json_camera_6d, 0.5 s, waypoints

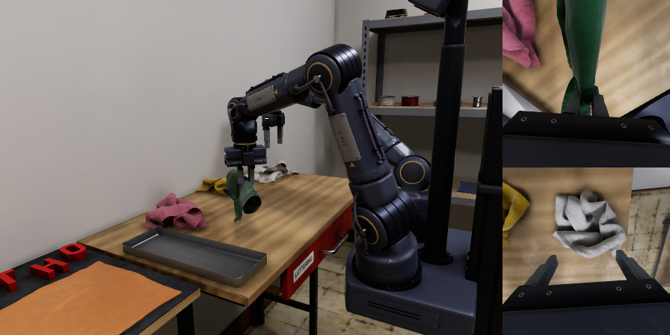R 93 -101 1538, 3 97 23, 52 -21 83, 100. L -14 61 1059, 3 97 24, 97 -8 22, 16. Base. Camera 1219, -3 -97 -24
{"right": {"position": [0.093, -0.101, 1.538], "rotation": [-0.856, -0.091, 0.509, 0.516, -0.214, 0.830], "gripper": 0.100}, "left": {"position": [-0.014, 0.061, 1.059], "rotation": [-0.233, -0.222, 0.947, 0.972, -0.084, 0.220], "gripper": 0.016}, "base": [0.000, 0.000, 0.000]}

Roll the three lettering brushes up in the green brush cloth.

{"right": {"position": [0.093, -0.101, 1.538], "rotation": [-0.856, -0.091, 0.509, 0.516, -0.214, 0.830], "gripper": 0.100}, "left": {"position": [-0.045, 0.075, 0.999], "rotation": [-0.500, -0.185, 0.846, 0.866, -0.139, 0.481], "gripper": 0.010}, "base": [0.000, 0.000, 0.000]}
